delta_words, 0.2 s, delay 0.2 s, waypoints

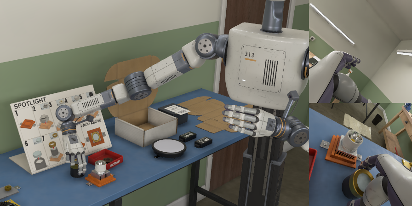R -270 1008 1882, 0 100 0, 46 0 -89, 74, tips 15 2 125, 24 91 126, 6 91 125, -10 41 66, -21 39 59. L 232 521 1340, -97 -10 24, 19 39 90, 96, tips 15 12 123, 21 -106 124, 4 -106 125, -13 -107 122, -28 -104 102. Base. Camera 1043, 2 35 93, 100 -4 0

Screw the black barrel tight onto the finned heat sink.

R up 1 away 1 close 5t500504500i500496500m500495500r500500500l500499499 L up 1 B500500500
